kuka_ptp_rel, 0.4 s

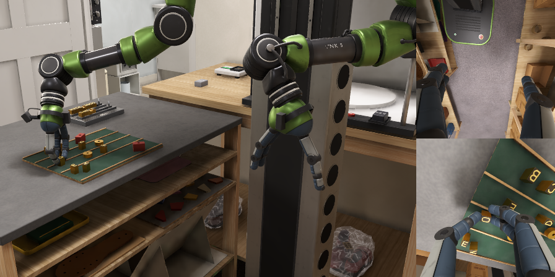R joints 46 1 74 38 -76 83, 379 -449 34, -4 -4 -100, -76 -65 6, 13, tips 0 -16 145, 12 13 146, -12 14 147. L joints -35 -32 118 -34 -109 -60, 224 189 138, 0 0 -100, 0 100 0, 126, tips 0 75 145, 12 -74 147, -12 -74 147. Torso joints 838. Base. Camera 955 643 533, -69 -63 -36, -68 74 0

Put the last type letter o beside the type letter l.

R: GRIP(0.0)
R: SET_thumb({thumb_x 0.0, thumb_y 2.2, thumb_z -1.6})
R: SET_index({index_x 0.0, index_y -0.4, index_z -0.9})
R: SET_middle({middle_x 0.0, middle_y -3.0, middle_z -1.1})
